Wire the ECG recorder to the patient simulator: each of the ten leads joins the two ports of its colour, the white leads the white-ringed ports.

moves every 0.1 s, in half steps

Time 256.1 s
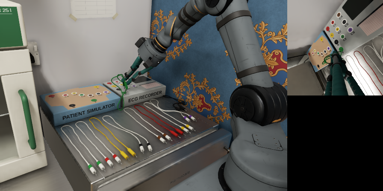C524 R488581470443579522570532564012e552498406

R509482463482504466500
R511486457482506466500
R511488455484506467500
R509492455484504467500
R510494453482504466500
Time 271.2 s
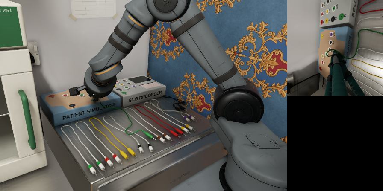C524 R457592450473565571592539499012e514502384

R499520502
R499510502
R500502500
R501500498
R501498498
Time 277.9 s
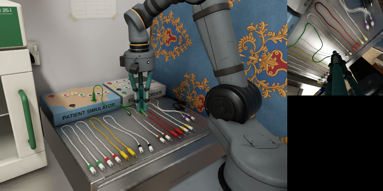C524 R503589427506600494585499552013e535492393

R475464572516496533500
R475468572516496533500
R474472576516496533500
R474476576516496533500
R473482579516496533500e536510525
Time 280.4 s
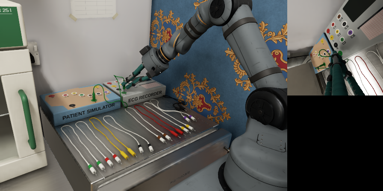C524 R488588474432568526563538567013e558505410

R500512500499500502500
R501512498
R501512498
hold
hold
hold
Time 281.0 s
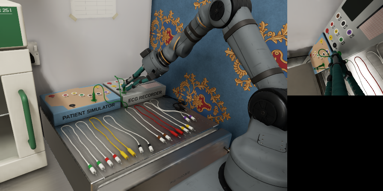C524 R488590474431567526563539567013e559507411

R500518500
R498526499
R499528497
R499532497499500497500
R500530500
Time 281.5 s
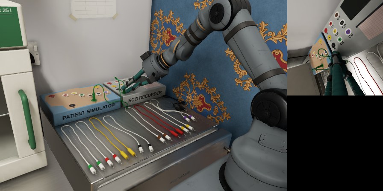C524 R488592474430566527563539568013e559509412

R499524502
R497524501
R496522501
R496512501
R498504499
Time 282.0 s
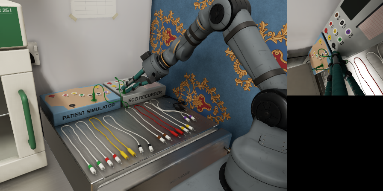C524 R488592474430567527563539567013e559509412

R498502499
hold
hold
R500502500500500500510
R500502500500500500507
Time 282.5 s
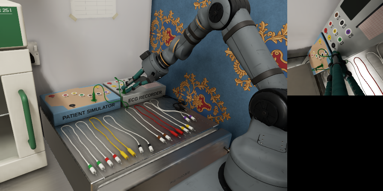C524 R488592474431567526563538567013e559508411

hold
hold
R503492497499500497500
R513478492497502497500
R524464485492506493500
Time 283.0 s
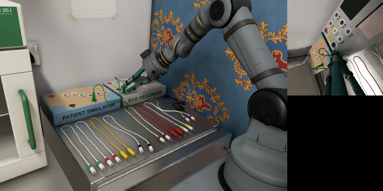C524 R489590473432569526564538566020e559506410

R531458479484512486500
R530458468479516482500
R529460459476518479500
R530464449476518477500
R529470442476518477500
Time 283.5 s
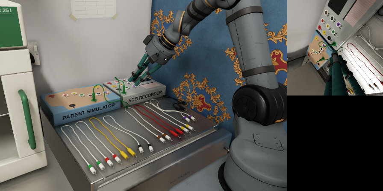C524 R497579463447582521578538549020e558493399

R522478436476518477500
R517486432474518476500
R512494428474518476500
R510500427476518477500
R507506426476518477500
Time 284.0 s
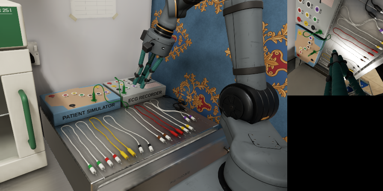C524 R502575444467594508592529527020e553488389

R504510427474518476500
R502514427474518476500
R500518428476518477500
R498522427476518477500
R497526429476518479500
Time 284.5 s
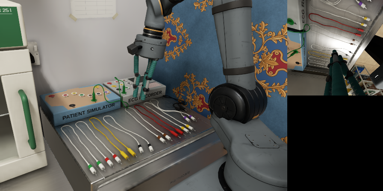C524 R502580422489599489599511503020e543488387

R496530433476516479500
R497534435476516479500
R496534444476518479500
R498534451476518479500
R499532461476518479500
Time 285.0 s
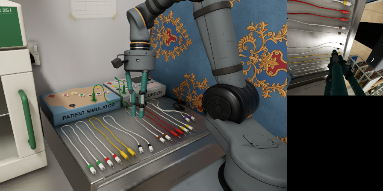C524 R501588408504595469599492487020e533491392

R499530472477518479500
R501526479481516483500
R502518488489510490500
R502512494495504496500
hold
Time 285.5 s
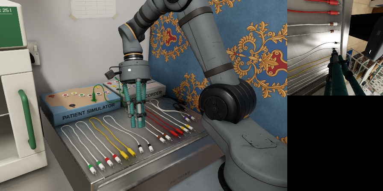C524 R501594403511588454595476478020e525497400

R498502499
R500500500500500500500
R501500498
hold
hold
R501514490488500498500
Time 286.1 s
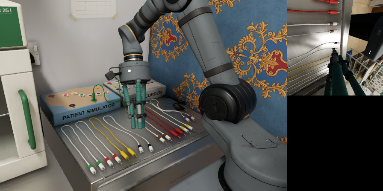C524 R501595403511588454595476478020e525497400

R505530480479500495500
R505540479473500493500
R505538479471500492500
R506536483477500494500
R505532487484500497500
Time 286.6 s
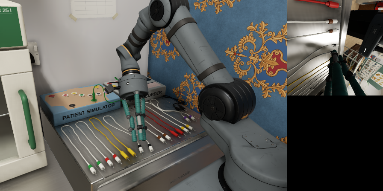C524 R502604397517574435593466485020e517510411

R503524492
R501516496
R501508498
hold
hold
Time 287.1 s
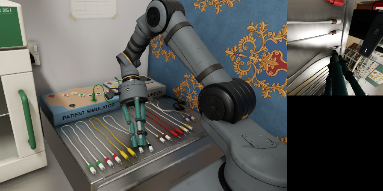C524 R503608396517572433593465486019e515513414

R500504500500500500490
R500504500500500500490
R500504500500500500490
R503502499500500500485
hold
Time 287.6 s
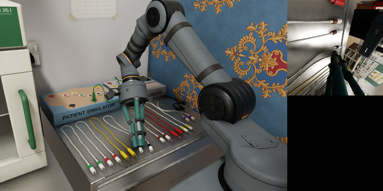C524 R502608396516572432593466486013e515513414

hold
hold
hold
R499492504504498499500
R494474511514498503500
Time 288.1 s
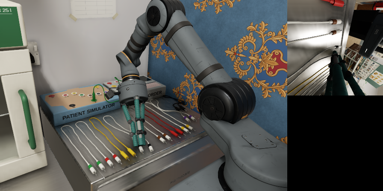C524 R502607397517574434593466486012e516512413

R486454521523498508500
R478442533528498510500
R472436545531498509500e532452452
R466436554533498509500
R463440557532498511500
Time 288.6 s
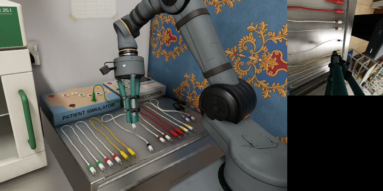C524 R495590408510591459596480479012e523499401

R460442560534498512500
R459444564535498510500
R458448566535498510500
R456452567534498512500
R455454569534498512500
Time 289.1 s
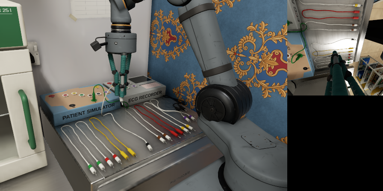C524 R484575426500600490597497478012e525493393

R454458573535498510500
R453464575535498510500
R450470576536498512500
R450474578536498512500
R449486580536498512500
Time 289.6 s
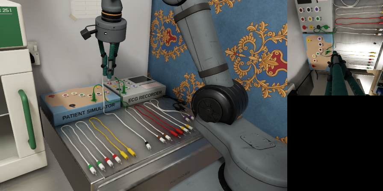C524 R471566447491597522597514481012e521493391

R449502580536498512500
R453522575537498511500
R461544565537498511500
R470556549536498512500e501506498
R483554530536498512500e506504496
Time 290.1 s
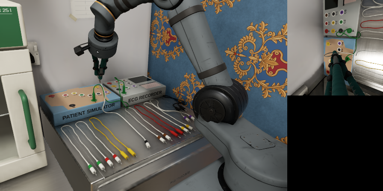C524 R461576465482583553595528489012e518496392

R491550514532496511500
R494546504528496510500
R494538498523496508500
R497528497
R501516498
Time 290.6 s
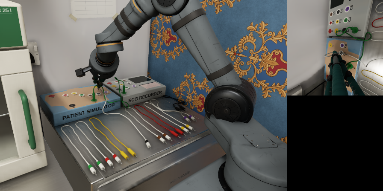C524 R459585466476570568593535497012e517499391

R501510498
R501506498
R503502499499500502500
R502502501
R500502500500500500500
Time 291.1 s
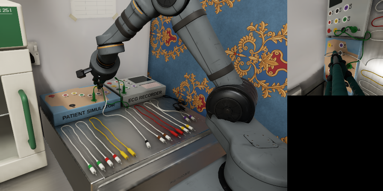C524 R459586466475570567593536497012e518499392

R500500500
R500500500
hold
hold
R500506500502500501500
R500512500503500503500
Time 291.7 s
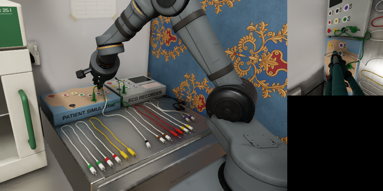C524 R459586466475569568593536497012e517500392

R498514499
R498512499
R498512499
R500512500
hold
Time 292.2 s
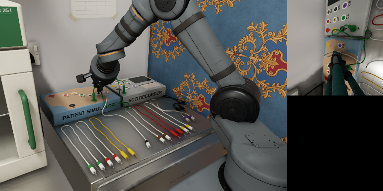C524 R459589466474568568593537498012e517502393

hold
R500506500
R500516500
R498524499
R498526499
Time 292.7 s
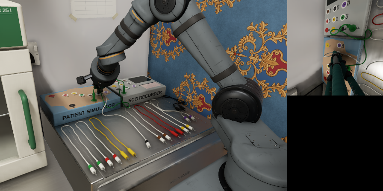C524 R459591466474568569593538498012e517503393

R499526497
R500526500
R501520503
R501520503
R499518504497500497500
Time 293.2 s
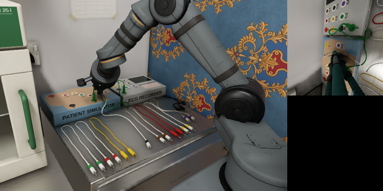C524 R459592466473567569592538498013e516504393

R497510501
R500500500
R500498500
hold
hold
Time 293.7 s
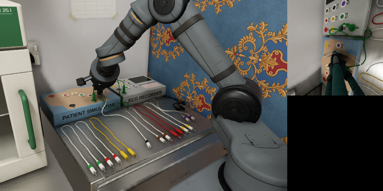C524 R459592466474568568593537498013e516503393

R500498500500500500510
R500498500500500500507
hold
hold
R502492494
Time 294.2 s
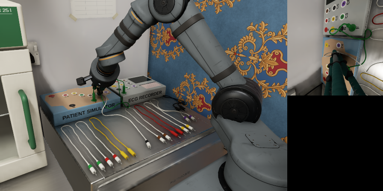C524 R459592466474568568593537498020e516503393

R508476484498500499500
R514464471491500497500
R521462465479502493500
R525460458472504490500
R532460450469502487500
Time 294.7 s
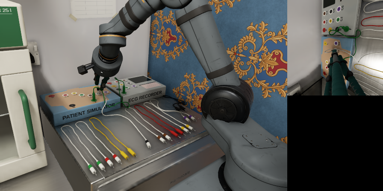C524 R463582458478577559594533492020e521494388

R542462439464502488500
R548470434464502488500
R553480434462502487500
R557490433462502487500
R559496434462502487500
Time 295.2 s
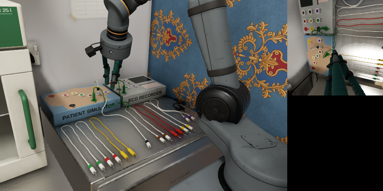C524 R477575441488594531597518483020e530489384

R562504437464502488500
R564512437464504488500
R564520437462504487500
R561528441462502487500
R561536445462502487500
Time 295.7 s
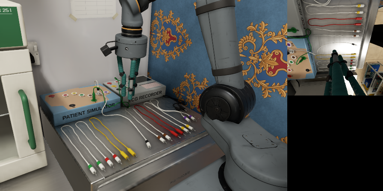C524 R493579424498600499597501477020e535488386

R558540448462502487500
R551544452462502487500
R540546459464502488500
R528542467466504488500
R519534477468502489500
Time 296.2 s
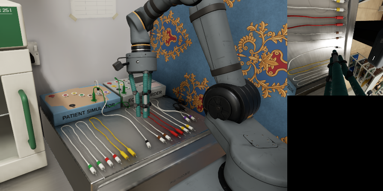C524 R506590412509593465596483478020e532494397

R509526486477502492500
R503518491487502495500
R502508494
R501504498
hold
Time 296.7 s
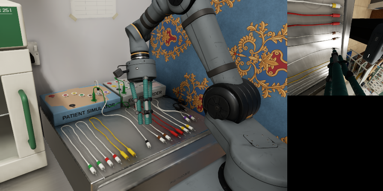C524 R507595409512588454595476480020e528499404

hold
hold
R503514491488500498500
R507530481477498494500
R505538479473498493500
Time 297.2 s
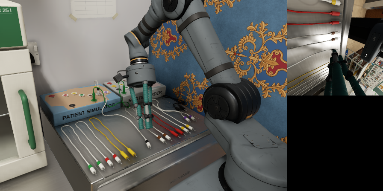C524 R508599407515582445594472483020e525503408

R503540478471500492500
R505536480477502494500
R505532487485500495500
R503524492492500497500
R501516496
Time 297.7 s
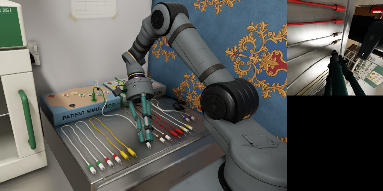C524 R508608403518571432593465488020e519515417

R500508500
hold
hold
R500504500502500501490
R502504501502500501490
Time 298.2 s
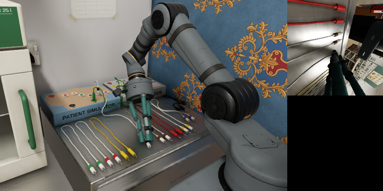C524 R508608403518572432593465488017e519515417

R500504500502500501490
R502502501500500500485
hold
hold
hold
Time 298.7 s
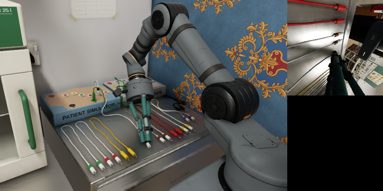C524 R508608403518572432593465488012e519515418

hold
R500490506506498502500
R499472516513494506500
R496452530519492513500
R491436550524490517500
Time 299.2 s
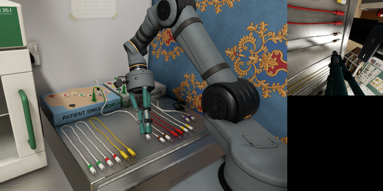C524 R508600408515580442596474489012e523508413

R489432568527490520500
R488436578529488521500
R486440584530488519500
R484442588530488519500
R483446592529488521500
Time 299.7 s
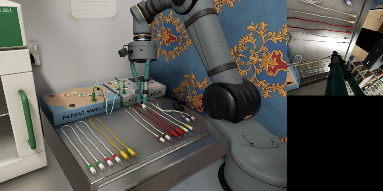C524 R504583431503595468600495495012e531499406

R484450596531490521500
R484456596531490521500
R483458598531488521500
R482462600531488521500
R482466602531490521500
